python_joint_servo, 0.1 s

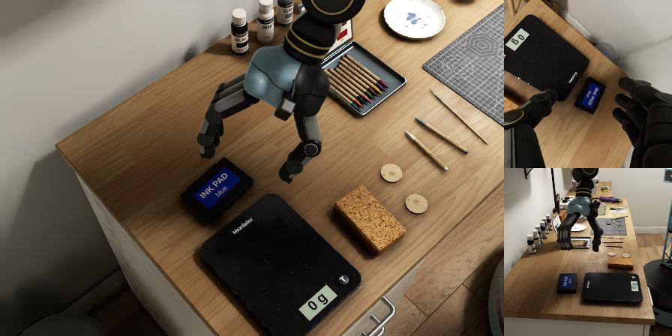R joints 13 56 18 81 16 24 -9, 947 61 166, 37 32 -87, 92 -23 31, 98, tips 0 -64 176, 30 58 178, 0 57 178, -30 57 178. Torso joints 559. Camera 910 557 895, 4 -54 -84, -100 -6 0
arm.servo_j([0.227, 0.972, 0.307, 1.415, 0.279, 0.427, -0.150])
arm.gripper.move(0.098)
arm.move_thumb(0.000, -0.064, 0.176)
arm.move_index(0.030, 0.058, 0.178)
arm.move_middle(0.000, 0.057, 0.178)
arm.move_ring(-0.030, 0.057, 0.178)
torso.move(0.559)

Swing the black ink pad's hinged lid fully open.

arm.servo_j([0.270, 1.066, 0.351, 1.357, 0.355, 0.376, -0.109])
arm.gripper.move(0.095)
arm.move_thumb(0.000, -0.060, 0.176)
arm.move_middle(0.000, 0.058, 0.178)
arm.move_ring(-0.030, 0.058, 0.178)
